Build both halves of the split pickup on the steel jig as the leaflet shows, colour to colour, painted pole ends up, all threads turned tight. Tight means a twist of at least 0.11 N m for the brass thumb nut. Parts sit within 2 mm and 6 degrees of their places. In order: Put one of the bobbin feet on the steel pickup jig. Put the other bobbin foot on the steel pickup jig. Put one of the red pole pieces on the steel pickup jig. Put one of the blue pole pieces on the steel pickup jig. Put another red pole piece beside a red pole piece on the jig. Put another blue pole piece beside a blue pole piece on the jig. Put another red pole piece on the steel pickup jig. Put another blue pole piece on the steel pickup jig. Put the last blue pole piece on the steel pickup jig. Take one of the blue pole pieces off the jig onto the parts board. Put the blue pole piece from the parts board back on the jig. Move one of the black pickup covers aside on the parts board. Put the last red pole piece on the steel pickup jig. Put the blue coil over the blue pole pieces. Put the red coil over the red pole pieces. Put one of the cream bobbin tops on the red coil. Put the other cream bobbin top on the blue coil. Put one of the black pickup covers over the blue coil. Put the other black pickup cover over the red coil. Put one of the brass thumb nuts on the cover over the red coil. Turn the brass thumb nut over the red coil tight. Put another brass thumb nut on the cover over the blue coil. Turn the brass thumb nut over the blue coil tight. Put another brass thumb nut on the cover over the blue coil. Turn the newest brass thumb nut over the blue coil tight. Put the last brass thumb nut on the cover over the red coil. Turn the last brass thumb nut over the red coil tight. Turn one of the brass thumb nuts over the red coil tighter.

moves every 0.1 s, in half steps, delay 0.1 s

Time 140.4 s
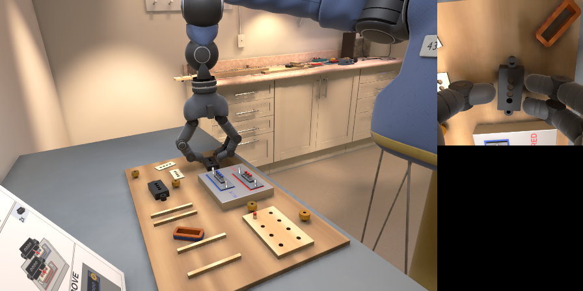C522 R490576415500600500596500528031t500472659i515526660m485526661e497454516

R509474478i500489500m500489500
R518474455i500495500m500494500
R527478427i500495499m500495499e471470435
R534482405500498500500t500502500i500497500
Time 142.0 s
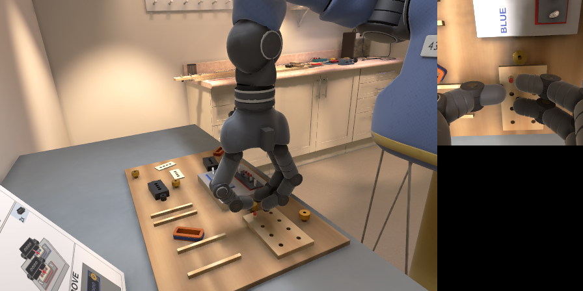C522 R514573351500600501594500533008t500484658i515515660m485515660e479443443

hold
hold
hold
R502504498500506500500
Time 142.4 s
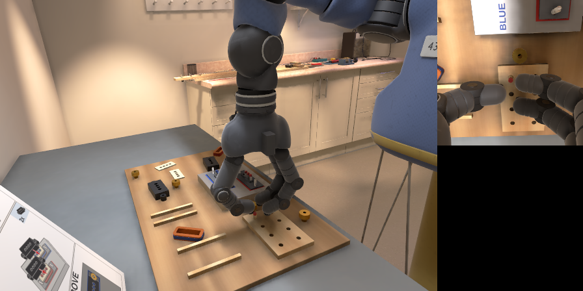C522 R514573351500600500594500533008t500484658i515515660m485515660e478444443

R502510500500510500500
R502512500
R502510498500502500500
R502510498
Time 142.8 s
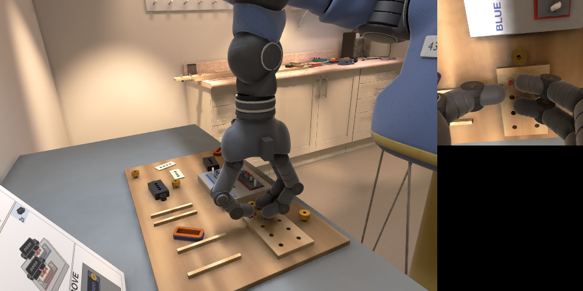C522 R514576352500600500596500528008t500484658i515515660m485515660e478446443

R502510498
R504508500
R504506500
hold
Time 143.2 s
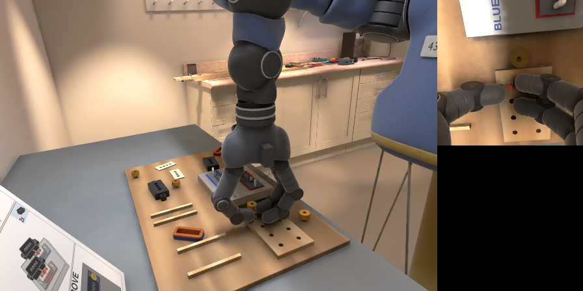C522 R514578352500600500596500528008t500484658i515515660m485515660e477448442

R502498498
Rt500504500i500496500m500496500
Rt500505500i500495500m500495500
Rt500505500m500495500
Rt500504500i500495500m500495500
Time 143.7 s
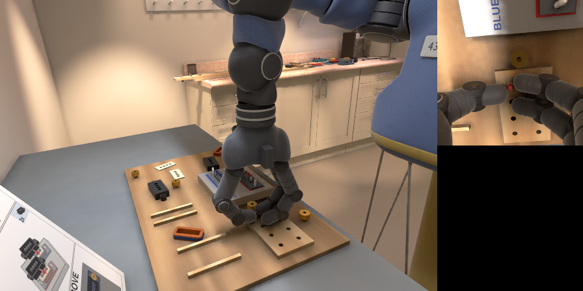C522 R514578352500600500596500528002t500487658i515512660m485512660e477448442

Rt500499500i500499500m500499500
Rt500500499i500499499m500500499
hold
Rt500502499i500498499m500499499
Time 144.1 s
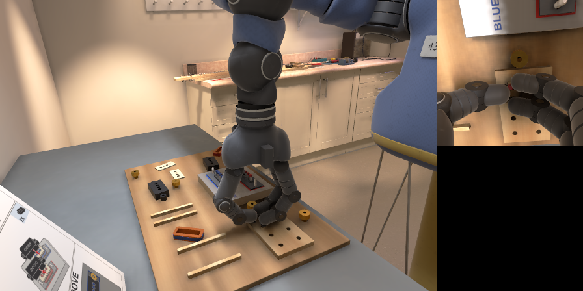C522 R514578352500600500596500528000t500488658i515510660m485509660e477448442

hold
hold
R502492498
R502484498
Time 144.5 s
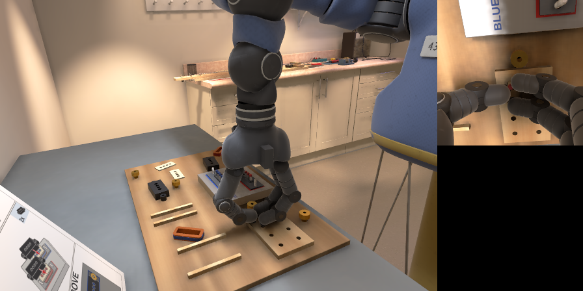C522 R514578352500600500596500528000t500489658i515510660m485508659e477448442

R502476500
R504468500500498500500
R504460506500488500500e509474520
R501456514500474500500e513466529
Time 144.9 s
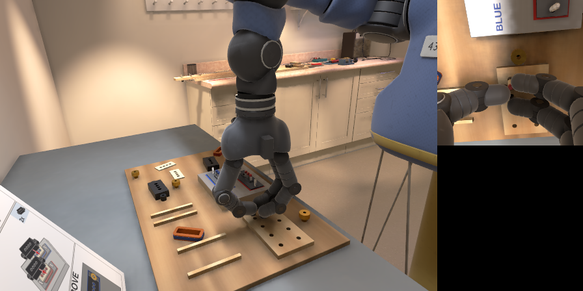C522 R514574352500600500596500529000t500489658i515510660m485508659e478445444

R501456526500454500500e514468541
R500462536502436500500e512476549
R500472544502424500500e512482553
R500478546500418500500e513482557
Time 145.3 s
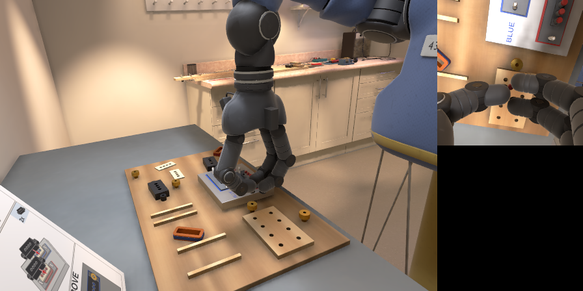C522 R513564358500600500576500565000t500489658i515510660m485508659e482437454

R500484546500416500500e514486555
R500488546502416500500e512492553
R500492546502416500500e512498551
R500496546502416500500e510502552
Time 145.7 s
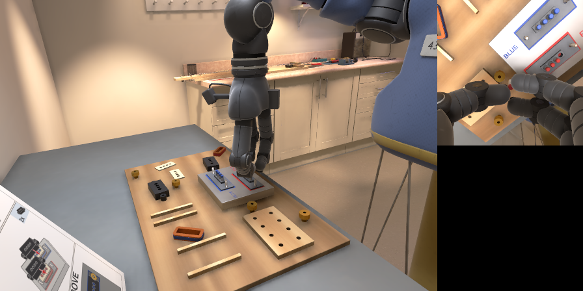C522 R513561369500600500522500598000t500489658i515510660m485508659e485434466

R500500546502416500500e508506554
R500502546502416500500e510506552
R500506546502418500500e508510554
R500510544502420500500e506516550
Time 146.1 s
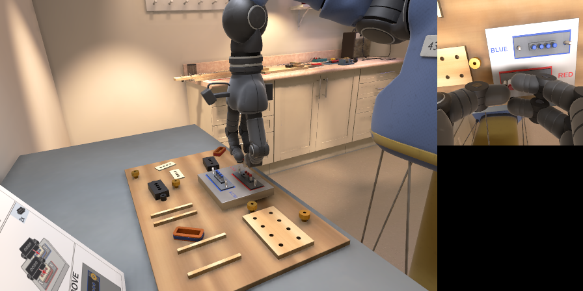C522 R512562378500600500466500594000t500489658i515510660m485508659e486434474

R500516538502428500500e504514542
R501520532500442500500e504518536
R501524522500458500500
R501526514502472500500
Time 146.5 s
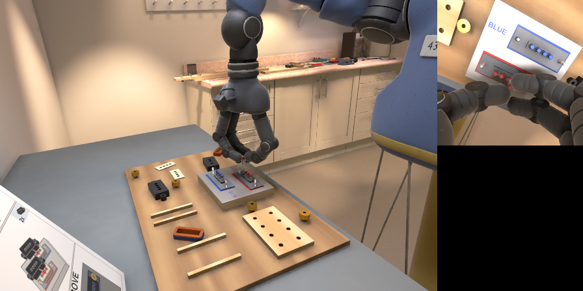C522 R512566388500600500420500560000t500489658i515510660m485508659e487438484

R502520506
R502510500500498502500
hold
R504498500500500500500
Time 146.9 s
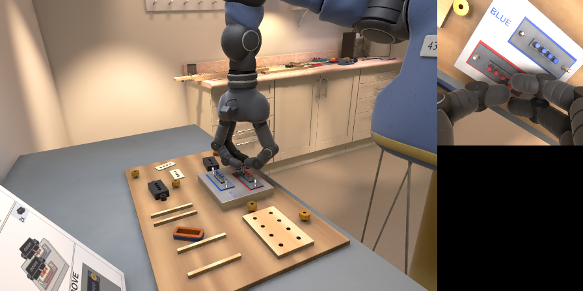C522 R512570389500600500415500553000t500489658i515510660m485508659e486440484

hold
hold
R502500496
R502500494
